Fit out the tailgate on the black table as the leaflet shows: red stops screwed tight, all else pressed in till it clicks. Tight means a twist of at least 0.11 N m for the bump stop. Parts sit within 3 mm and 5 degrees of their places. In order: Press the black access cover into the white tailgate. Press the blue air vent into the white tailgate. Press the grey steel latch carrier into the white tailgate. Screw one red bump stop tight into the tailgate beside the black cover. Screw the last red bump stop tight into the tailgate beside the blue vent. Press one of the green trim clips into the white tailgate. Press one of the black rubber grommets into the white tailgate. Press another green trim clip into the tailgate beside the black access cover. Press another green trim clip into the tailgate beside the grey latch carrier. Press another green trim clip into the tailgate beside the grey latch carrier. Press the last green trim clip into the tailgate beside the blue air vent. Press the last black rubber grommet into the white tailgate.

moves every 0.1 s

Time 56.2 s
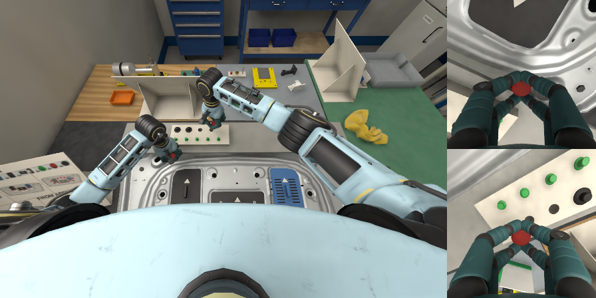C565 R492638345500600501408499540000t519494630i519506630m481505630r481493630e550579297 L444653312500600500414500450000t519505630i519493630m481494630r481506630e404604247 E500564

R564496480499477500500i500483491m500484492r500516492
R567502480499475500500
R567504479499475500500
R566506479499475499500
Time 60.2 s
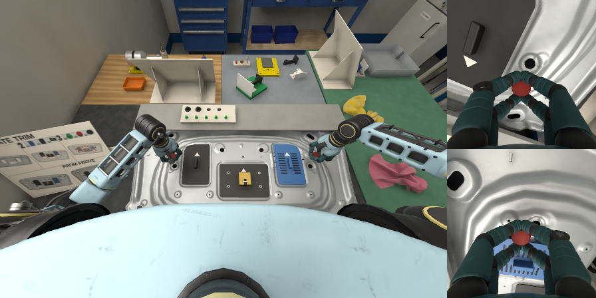C564 R603652315500600500519500402000t519495630i519506630m481505630r481494630e627561256 L444653313500600500414500449000t519505630i519493630m481494630r481506630e404604252 E500564

B472508501
B487503501
R501502504499500500500
hold
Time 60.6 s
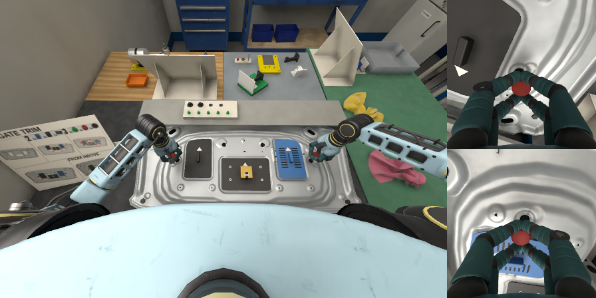C565 R603653315500600500519500402000t519495630i519506630m481505630r481494630e625561252 L443653312500600500414500449000t519505630i519493630m481494630r481506630e403604248 E500564

hold
hold
hold
hold
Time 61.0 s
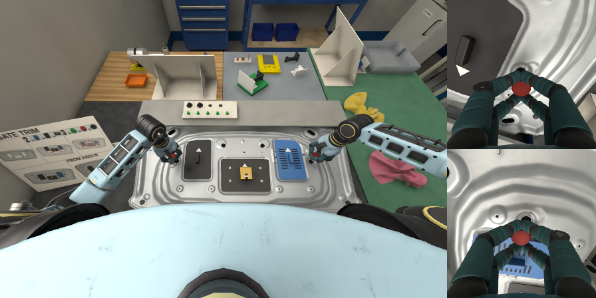C565 R602653314500600500519500402000t519495630i519506630m481505630r481494630e625561251 L443653312500600500414500449000t519505630i519493630m481494630r481506630e403604247 E500564

hold
hold
hold
hold
